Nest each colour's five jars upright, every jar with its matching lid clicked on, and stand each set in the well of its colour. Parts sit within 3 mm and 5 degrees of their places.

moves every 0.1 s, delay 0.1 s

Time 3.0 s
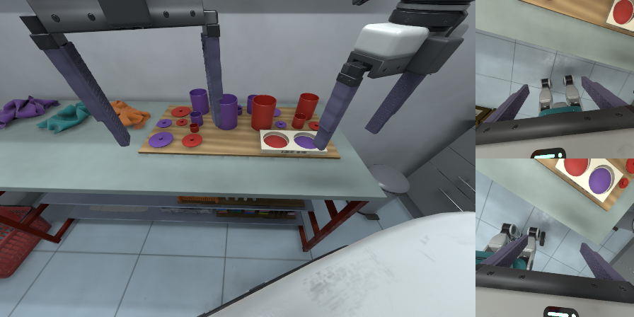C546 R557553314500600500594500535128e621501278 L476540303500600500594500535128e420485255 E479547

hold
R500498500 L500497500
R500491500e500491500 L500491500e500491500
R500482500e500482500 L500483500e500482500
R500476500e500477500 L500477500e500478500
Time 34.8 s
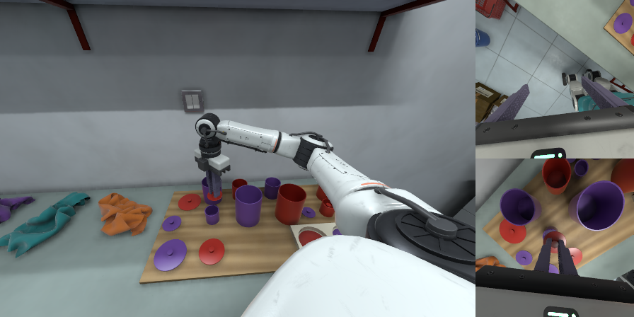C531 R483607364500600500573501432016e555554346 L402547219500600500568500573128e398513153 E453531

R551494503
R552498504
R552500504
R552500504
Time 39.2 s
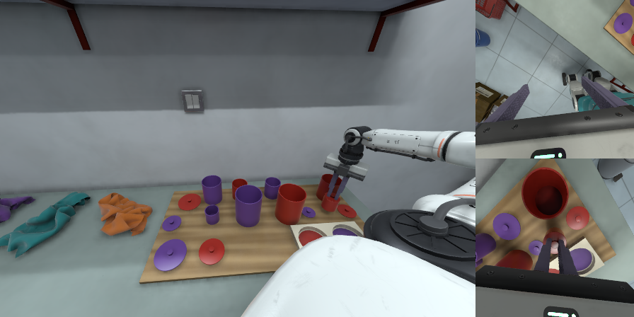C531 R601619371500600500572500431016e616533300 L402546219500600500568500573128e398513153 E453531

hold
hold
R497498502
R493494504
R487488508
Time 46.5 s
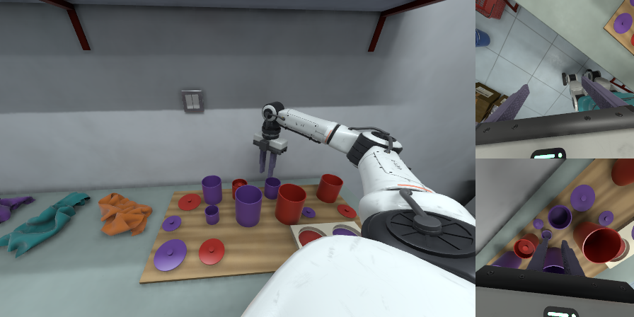C531 R536605391500600501569501428032e585548337 L402546219500600500568500573128e398513153 E453531

R551496489
R551497489499501500500
R551498489
R551502489
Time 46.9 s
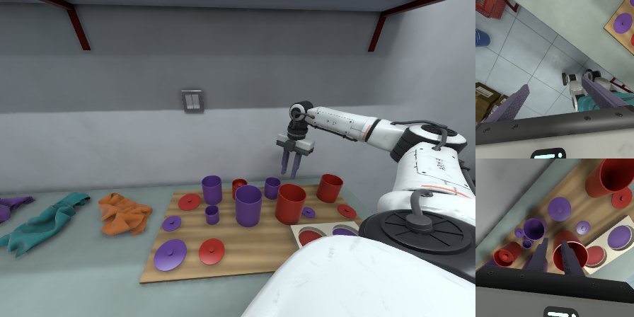C531 R559603386500600500569500427032e600540325 L402547219500600500568500573128e398513153 E453531

R551505489e521487473
R551507489
R550509490
R551510490
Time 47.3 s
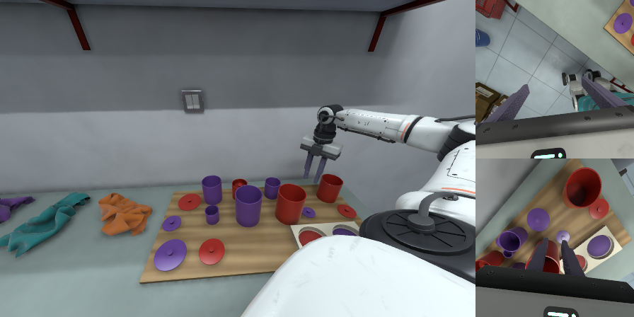C531 R584606380500600500569500427032e611532310 L402546219500600500568500573128e398513153 E453531

R551509489
R551509489500501500500
R550510490e508499484
R548511490e507503487
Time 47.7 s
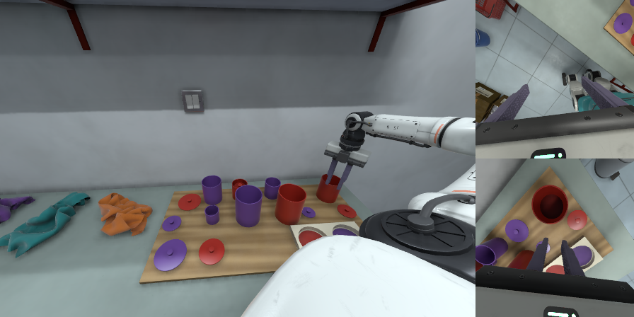C531 R603610376499600500568501427032e614529304 L402547219500600500568500573128e398513153 E453531

R545514491
R536522493
R525530495
R513535497
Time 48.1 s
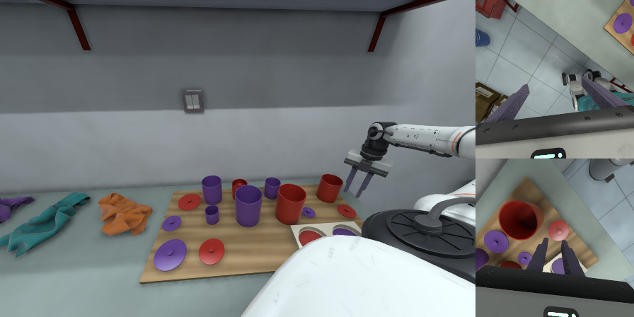C531 R621618372499600500568501427032e617531300 L402547219500600500568500573128e398513153 E453531

R505536499
R501528500
R500518500500501499500
R500508500
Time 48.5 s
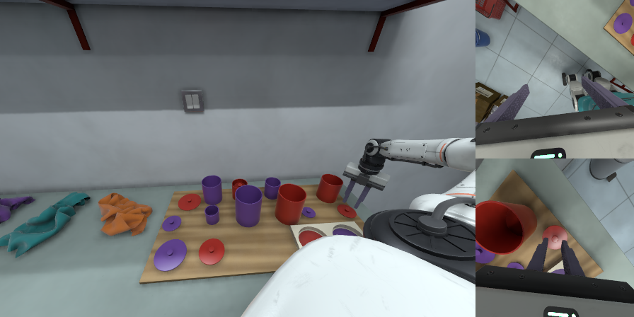C531 R623632371500600500568500426032e616535303 L402546219500600500568500573128e398513152 E453531

hold
hold
R500503500
R501507500
R500512500
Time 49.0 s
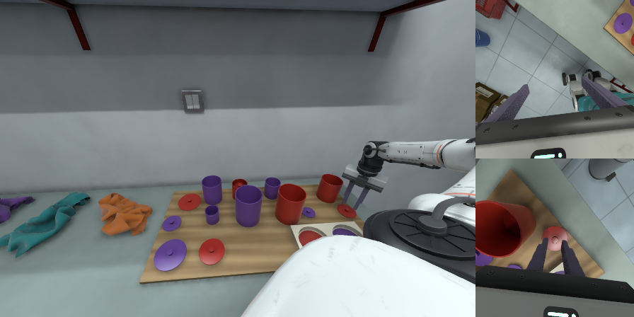C531 R623633371500600500567500426032e615535304 L402547219500600500568500573128e398513153 E453531

R500515500
R500514500e499507503
R500510500
hold
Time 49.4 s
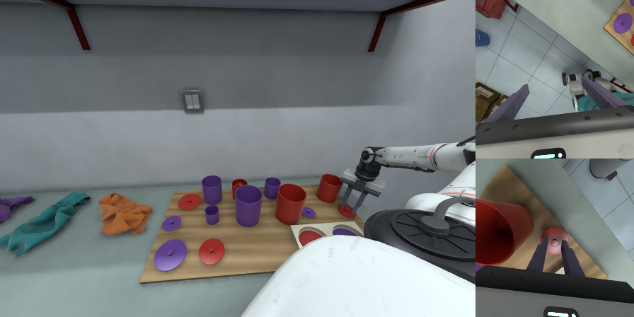C531 R623639371500600500567500426032e615537305 L402546219500600500568500573128e398513152 E453531

hold
R500500500
hold
R500500500500500500468
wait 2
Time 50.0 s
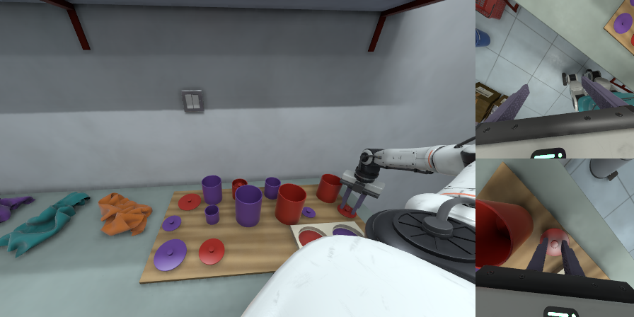C531 R623640371500600500567500426032e615538306 L402546219500600500568500573128e398513153 E453531

hold
hold
hold
R500499500
R500495500
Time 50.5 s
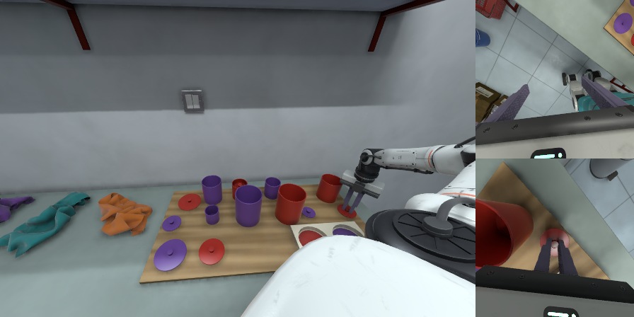C531 R623640371500600500567500426016e615538306 L402546219500600500568500573128e398513153 E453531

R500489500
R499477500
R498466500
R497457500
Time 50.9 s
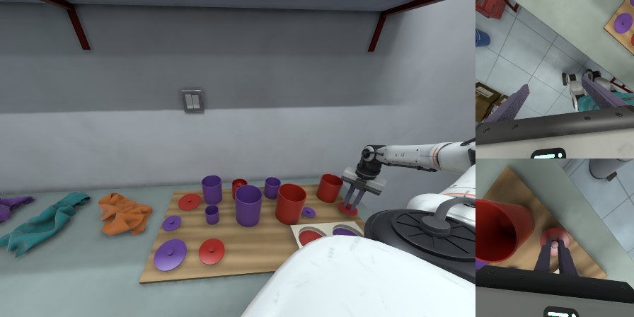C531 R623633371500600500567500426016e616534302 L402546219500600500568500573128e398513152 E453531

R494452501e504490487
R487456502e502491492
R479464504
R468475507
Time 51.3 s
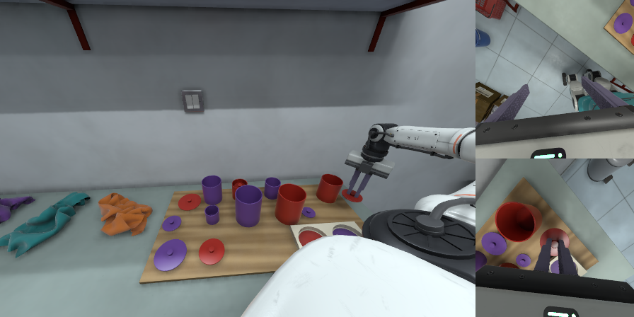C531 R620615372500600500567500426016e617531299 L402546219500600500568500573128e398513153 E453531

R458483509
R451489510
R449492511
R449493511e491508520
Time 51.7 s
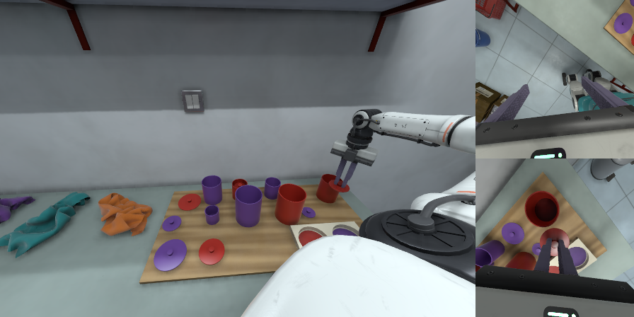C531 R603607376501600500567500426016e615528302 L402547219500600500568500573128e398513153 E453531

R448493511
R448495511
R449497511
R449499511500501501500
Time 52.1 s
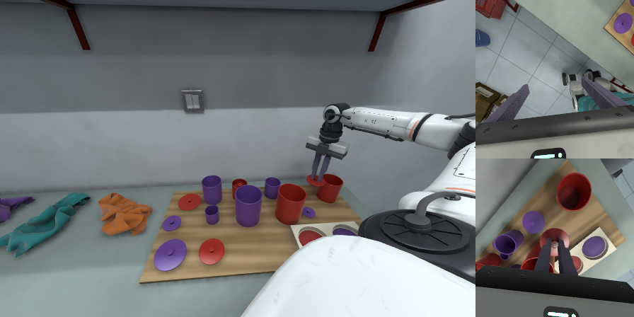C531 R580604381500600500567500426016e610532312 L402546219500600500568500573128e398513153 E453531

R449500511
R448500511
R448500511
R448501511
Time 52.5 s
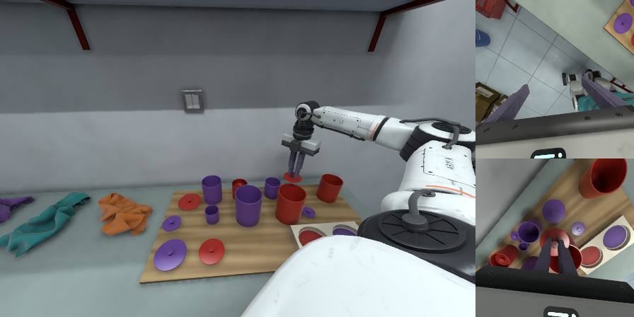C531 R555603386500600499567500425016e598542328 L402546219500600500568500573128e398513153 E453531

R448503511
R449505511
R450507511e462513521
R449509511501501500500e459511519
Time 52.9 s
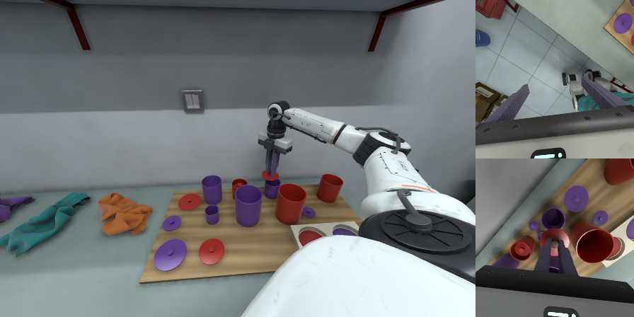C531 R535604391500600499567499425016e586549336 L402546219500600500568500573128e398513153 E453531

R450510511
R455511509
R461509508
R472507506
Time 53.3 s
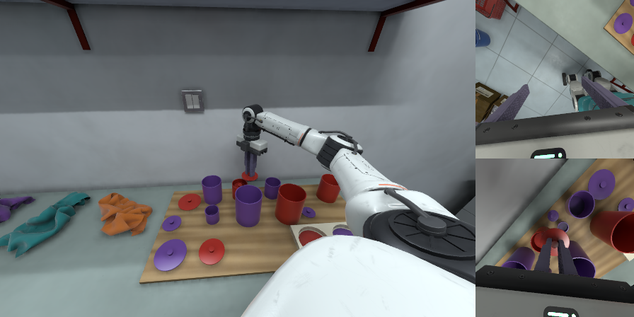C531 R514609395500600499566499425016e567554344 L402546219500600500568500573128e398513152 E453531

R482504504
R492501502
hold
hold
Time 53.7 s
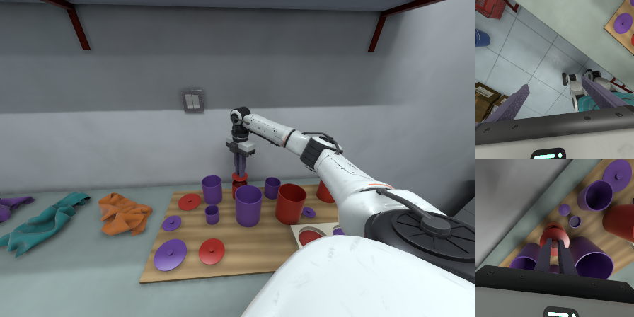C531 R505611397500600500566500425016e559555346 L402546219500600500568500573128e398513153 E453531

R500508500
R500516500
R500520500
R500519500
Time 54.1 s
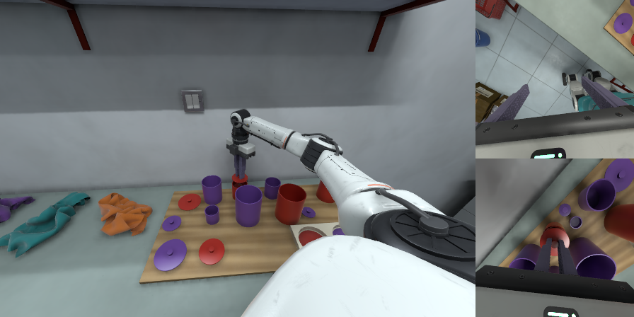C531 R505614397500600500566500425016e559556345 L402546219500600500568500573128e398513153 E453531

R500515500
R500511500
R501510500
R500510500
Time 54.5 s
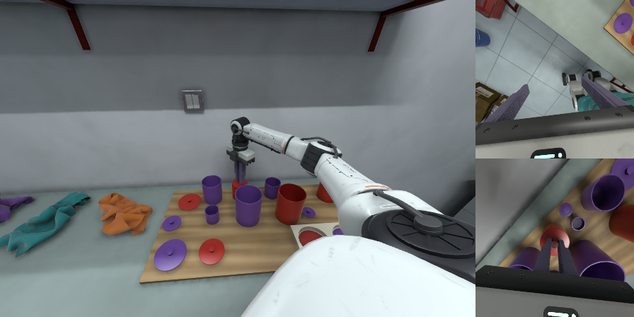C531 R505621397500600500566500425016e559558345 L402546219500600500568500573128e398513153 E453531

R501513500
R501515500
R501515500
hold
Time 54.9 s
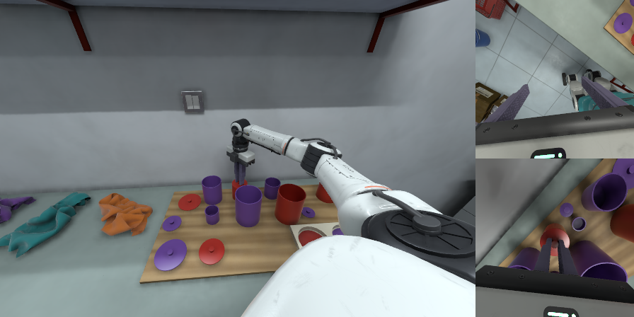C531 R505622398499600501566501425016e559559346 L402547219500600500568500573128e398513153 E453531

R501507500
R501499500
R501490500
R501479500
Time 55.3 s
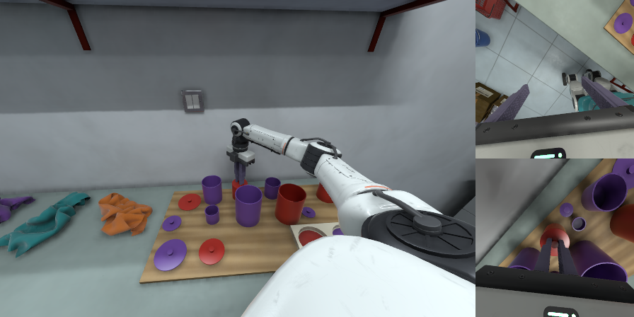C531 R505621397500600500566500425016e559558345 L402546219500600500568500573128e398513152 E453531

R500473500
R499476500
R499486500
R500495500
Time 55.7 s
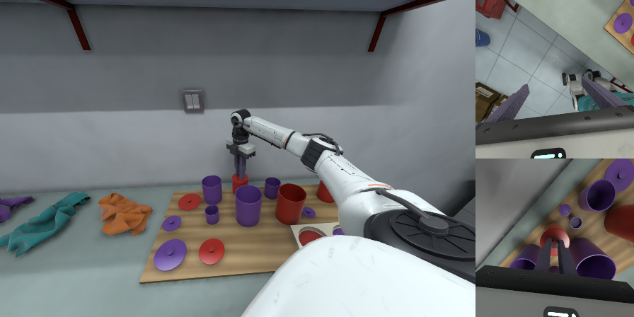C531 R505612398500600500566500425016e559555346 L402546219500600500568500573128e398513153 E453531

hold
hold
R504497500
R509493500
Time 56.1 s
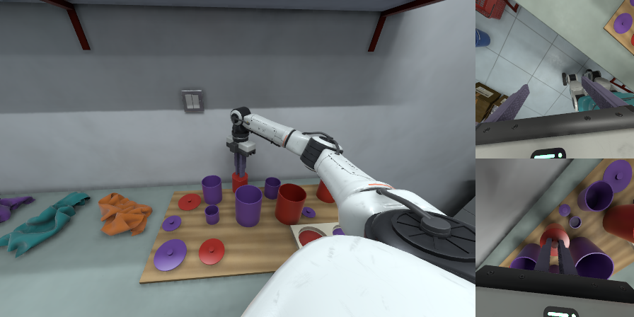C531 R506611397500600500566500425016e559555346 L402546219500600500568500573128e398513153 E453531

R518487500
R527482499
R535478499
R540477500
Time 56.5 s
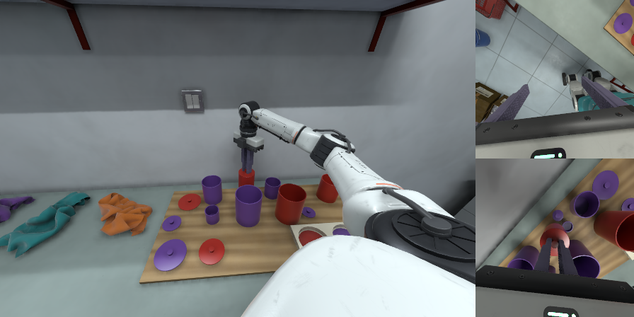C531 R515604397500600500566501425016e565553345 L402546219500600500568500573128e398513152 E453531

R543480500
R546484499
R549488499
R550491500
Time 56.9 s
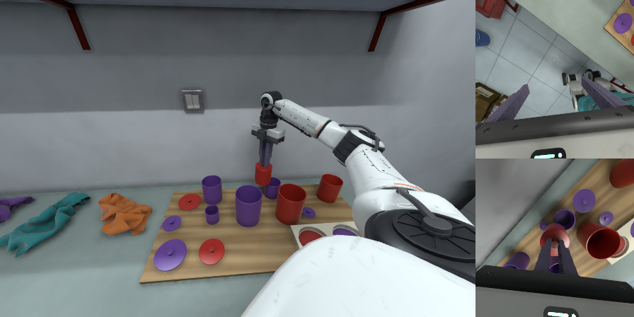C531 R534596397500600500566501425016e578548340 L402546219500600500568500573128e398513152 E453531

R550493500
R551493500
R551494499
R552495499500501499500
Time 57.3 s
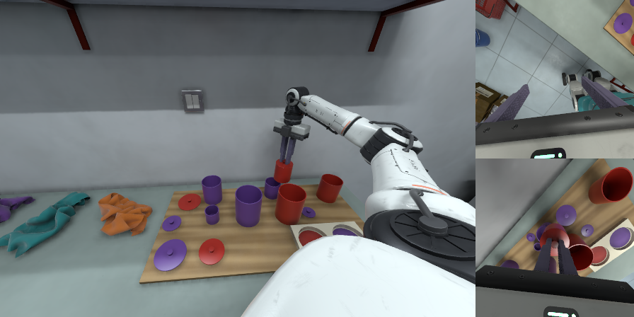C531 R557593397499600500566501425016e590545333 L402546219500600500568500573128e398513152 E453531

R551496499
R551496500
R552497500
R552497500
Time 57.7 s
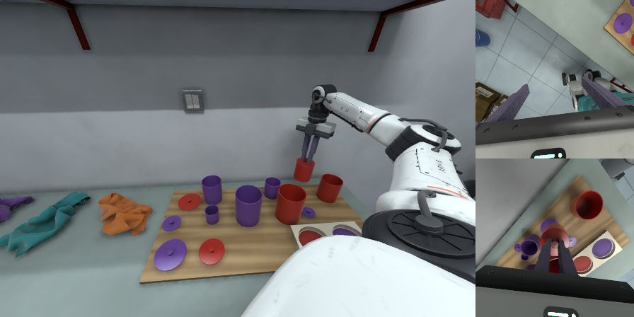C531 R579592396500600500565500424016e599541326 L402546219500600500568500573128e398513152 E453531

R551498499
R550499499
R546499500
R540499500
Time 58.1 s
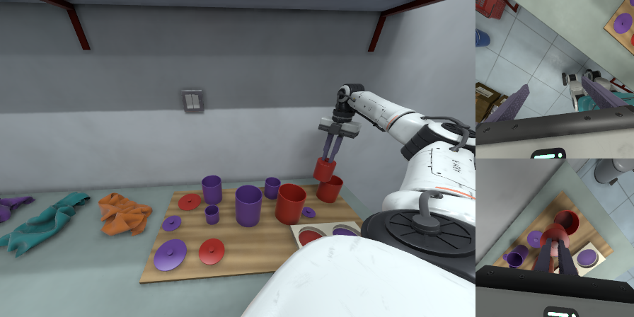C531 R601591396500600500565500424016e603538322 L402546219500600500568500573128e398513152 E453531

R527500500
R516501500
R507500500
R502500500
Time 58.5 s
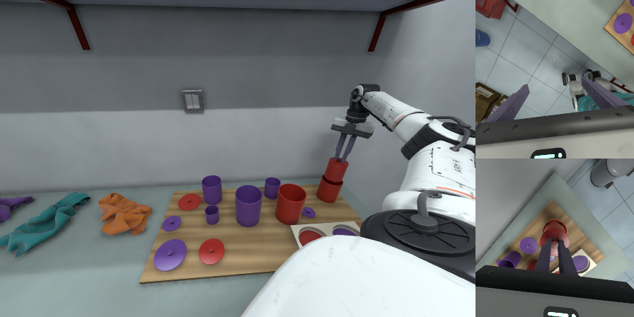C531 R612591395500600500565500424016e603538322 L402546219500600500568500573128e398513152 E453531

hold
hold
R499502499
R499505498
R499513498
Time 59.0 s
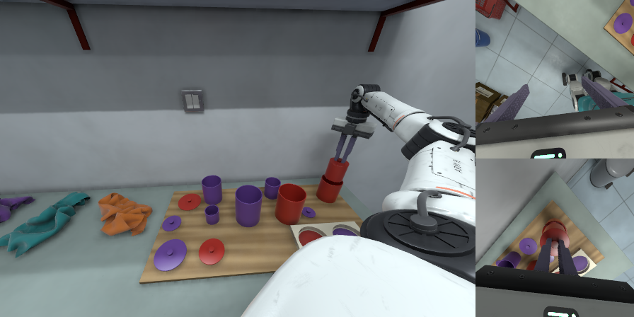C531 R612592395500600500565500424016e603538322 L402546219500600500568500573128e398513152 E453531

R499520500
R500523500
R500523500
R500523500
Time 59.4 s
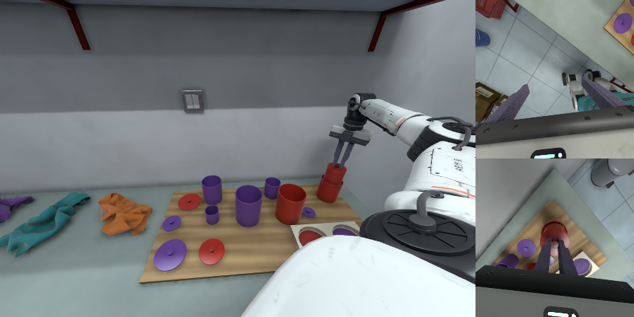C531 R612600395500600500565500424016e604537320 L402546219500600500568500573128e398513152 E453531

R500523500
R500523500
R500523500
R500524500
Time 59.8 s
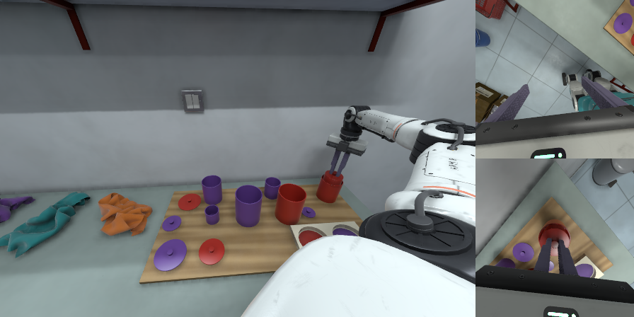C531 R612610395500600500565500424016e605538320 L402546219500600500568500573128e398513152 E453531

R500522500
R500516500
R500509499
R500503499
